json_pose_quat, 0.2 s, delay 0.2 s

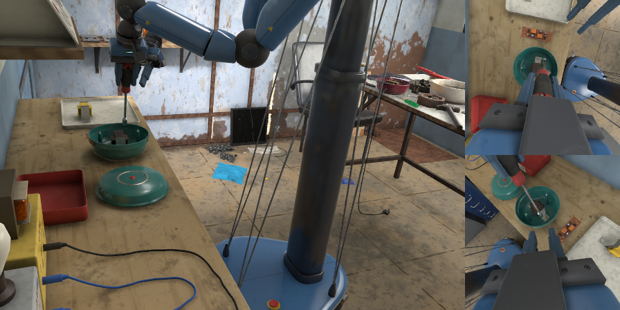R 488 -236 986, 42 56 -71, 80 -60 0, 26. L 544 -95 1029, 3 -35 -94, -100 0 -3, 33. Base. Camera 710 1100 1350, -36 -84 -41, -93 36 8
{"right": {"position": [0.488, -0.236, 0.986], "rotation": [0.171, -0.827, -0.413, -0.341], "gripper": 0.026}, "left": {"position": [0.544, -0.095, 1.029], "rotation": [0.113, 0.695, -0.697, 0.136], "gripper": 0.033}, "base": [0.000, 0.000, 0.000]}

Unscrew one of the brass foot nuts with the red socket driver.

{"right": {"position": [0.491, -0.227, 0.947], "rotation": [0.069, -0.910, -0.162, -0.375]}, "left": {"position": [0.555, -0.056, 1.050], "rotation": [-0.018, 0.702, -0.712, 0.025], "gripper": 0.001}}
